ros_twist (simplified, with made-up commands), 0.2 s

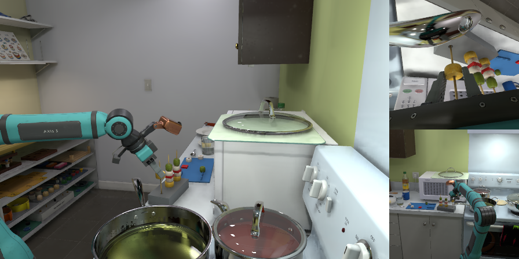R 471 131 120, 49 25 -84, -45 89 0, 32. Base. Camera 642 -783 491, -5 97 -23, 100 5 -2

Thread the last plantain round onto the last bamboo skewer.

twist: {linear: {x: 0.002, y: 0.005, z: -0.081}, angular: {x: 0.00, y: 0.00, z: 0.00}}
gripper: {position: 0.027}
cmd_vel: {linear: {x: 0.000, y: 0.000}, angular: {z: 0.00}}
